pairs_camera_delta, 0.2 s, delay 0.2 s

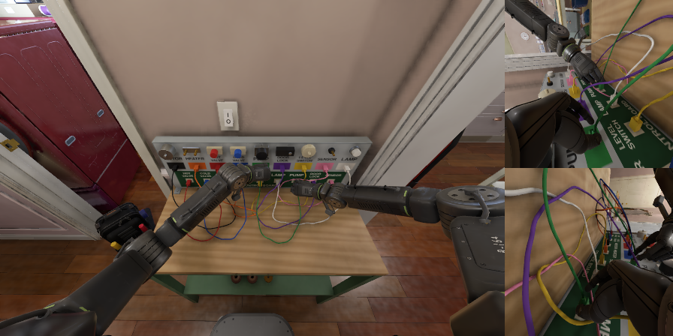R 202 91 757, 0 -9 100, -100 0 0, 14, tips 12 21 105, 13 57 106, 5 37 62, -8 34 54, -18 33 49. L 35 23 689, 0 -10 100, -100 0 0, 9, tips 14 -25 104, 15 -54 105, 6 -38 53, -8 -36 47, -18 -35 43. Base. Head 0 45. Camera 1463, 0 -71 -71

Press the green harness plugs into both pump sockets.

R: position x=-1 y=+1 z=+0 rotation rx=-0.2 ry=-0.1 rz=-0.1 grip=-1 thumb thumb_x=+1 thumb_y=+1 thumb_z=+0 index index_x=+0 index_y=+0 index_z=+0 middle middle_x=+0 middle_y=+0 middle_z=+0 ring ring_x=+0 ring_y=+0 ring_z=+1 little little_x=+0 little_y=+0 little_z=+0 | L: position x=+0 y=+0 z=+1 rotation rx=-0.2 ry=+0.0 rz=-0.1 grip=+3 thumb thumb_x=-1 thumb_y=+2 thumb_z=+0 index index_x=-1 index_y=-2 index_z=+0 middle middle_x=+0 middle_y=+1 middle_z=+8 ring ring_x=+0 ring_y=+1 ring_z=+5 little little_x=+0 little_y=+2 little_z=+5 | base forward=+0 left=+0 turn_left=+0.0 | head pan=+0.1 tilt=+0.1
